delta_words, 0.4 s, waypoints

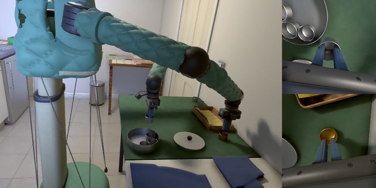R 553 569 1033, 0 100 0, 99 0 14, 10. L 100 534 1027, 0 100 0, -13 0 99, 22. Base. Camera 646, 3 36 93, 100 -9 0

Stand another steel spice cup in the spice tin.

R right 0 tipaway 0 open 1 L left 48 down 6 near 80 tipaway 0 open 8 B500500500
